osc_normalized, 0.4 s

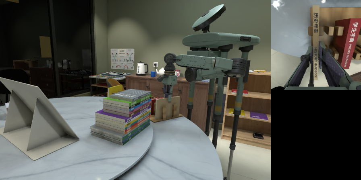R 551 115 107, 0 0 -100, 4 -100 0, 12. Base. Camera 1203 956 379, -44 -88 -21, -90 45 1

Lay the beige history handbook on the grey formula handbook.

[0.000, 0.000, 0.071, 0.000, 0.000, 0.000, 1.00, 0.000, 0.000, 0.000]
